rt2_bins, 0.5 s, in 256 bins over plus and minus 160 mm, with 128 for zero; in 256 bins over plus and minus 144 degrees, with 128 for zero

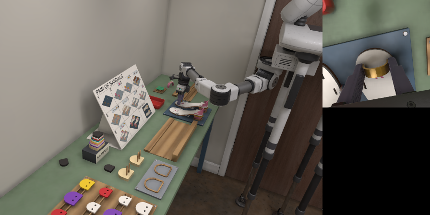R 690 47 29, 1 0 -100, 0 -100 0, 39. Base. Camera 309 1489 761, 29 -83 -47, -92 -38 11

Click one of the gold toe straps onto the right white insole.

0 128 128 129 128 128 128 188 128 128 128
